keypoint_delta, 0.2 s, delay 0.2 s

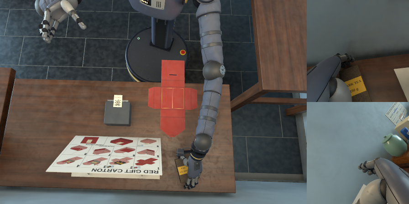R -275 593 376, 35 0 -94, -93 -8 -35, 96, tips 15 -12 123, 21 106 124, 4 106 125, -13 107 122, -28 104 102. L 132 1050 -71, -43 90 -10, -24 -1 97, 96, tips 15 27 114, 21 -121 115, 4 -121 116, -13 -122 112, -28 -115 94. Camera 1075, 0 97 24, 100 0 0

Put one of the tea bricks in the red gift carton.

R500500500500500500500500501 L500504500500500499501500499t500500500i500500500m500500500r500499500l499497497
